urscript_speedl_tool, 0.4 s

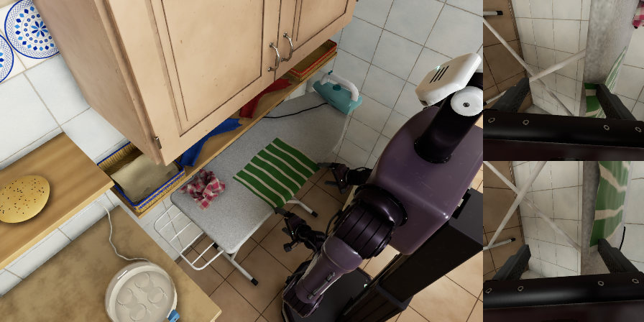R 355 1295 853, -67 55 50, -44 -83 34, 100. L 146 1296 625, -50 56 66, -34 -83 44, 100. Base. Camera 2140, -1 81 58, 100 2 0

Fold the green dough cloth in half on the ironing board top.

speedl(in_tool([0.000, -0.001, 0.000, 0.00, 0.00, 0.00]), a=5) # right
rq_move(23) # right
speedl(in_tool([0.000, 0.000, 0.000, 0.00, 0.00, 0.00]), a=5) # left
rq_move(24) # left
set_base([0.000, 0.000, 0.000])
